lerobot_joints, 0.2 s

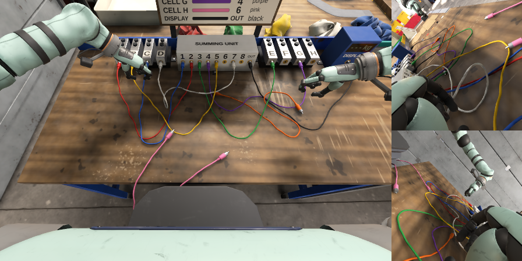R joints 38 88 -41 97 164 -73 -62, 426 -324 144, 5 29 -95, 14 94 30, 14, tips 14 21 91, 14 58 92, 5 36 62. L joints 70 57 -64 78 139 -78 -44, 528 189 96, 0 0 -100, 3 100 1, 13, tips 14 -21 90, 14 -57 92, 5 -36 62. Torso joints 270. Base. Head 0 57. Camera 109 -4 528, 46 0 -89, 0 -100 0
{"right_j1.pos": 37.8, "right_j2.pos": 88.0, "right_j3.pos": -40.8, "right_j4.pos": 96.9, "right_j5.pos": 164.4, "right_j6.pos": -72.9, "right_j7.pos": -62.1, "right_grip.pos": 17, "right_thumb_x.pos": 14.0, "right_thumb_y.pos": 20.8, "right_thumb_z.pos": 90.7, "right_index_x.pos": 14.3, "right_index_y.pos": 57.7, "right_index_z.pos": 91.7, "right_middle_x.pos": 5.4, "right_middle_y.pos": 36.4, "right_middle_z.pos": 61.9, "left_j1.pos": 69.7, "left_j2.pos": 57.3, "left_j3.pos": -64.3, "left_j4.pos": 78.3, "left_j5.pos": 138.9, "left_j6.pos": -78.0, "left_j7.pos": -44.2, "left_grip.pos": 16, "left_thumb_x.pos": 14.5, "left_thumb_y.pos": -21.2, "left_thumb_z.pos": 90.5, "left_index_x.pos": 14.4, "left_index_y.pos": -57.4, "left_index_z.pos": 91.8, "left_middle_x.pos": 4.9, "left_middle_y.pos": -36.4, "left_middle_z.pos": 62.1, "t1.pos": 270.1, "forward.pos": 0.0, "left.pos": 0.0, "turn_left.pos": 0.0, "pan.pos": 0.1, "tilt.pos": 57.3}

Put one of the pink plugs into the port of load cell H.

{"right_j1.pos": 39.4, "right_j2.pos": 86.5, "right_j3.pos": -41.6, "right_j4.pos": 96.1, "right_j5.pos": 163.2, "right_j6.pos": -73.2, "right_j7.pos": -60.6, "right_grip.pos": 17, "right_thumb_x.pos": 14.3, "right_thumb_y.pos": 20.9, "right_thumb_z.pos": 90.7, "right_index_x.pos": 14.4, "right_index_y.pos": 57.7, "right_index_z.pos": 91.7, "right_middle_x.pos": 5.4, "right_middle_y.pos": 36.6, "right_middle_z.pos": 61.3, "left_j1.pos": 69.5, "left_j2.pos": 56.3, "left_j3.pos": -64.2, "left_j4.pos": 75.6, "left_j5.pos": 139.8, "left_j6.pos": -79.1, "left_j7.pos": -45.5, "left_grip.pos": 16, "left_thumb_x.pos": 14.5, "left_thumb_y.pos": -21.0, "left_thumb_z.pos": 90.5, "left_index_x.pos": 14.4, "left_index_y.pos": -57.4, "left_index_z.pos": 91.7, "left_middle_x.pos": 4.8, "left_middle_y.pos": -36.6, "left_middle_z.pos": 61.6, "t1.pos": 270.0, "forward.pos": -26.3, "left.pos": -25.6, "turn_left.pos": 0.1, "pan.pos": 0.1, "tilt.pos": 57.3}
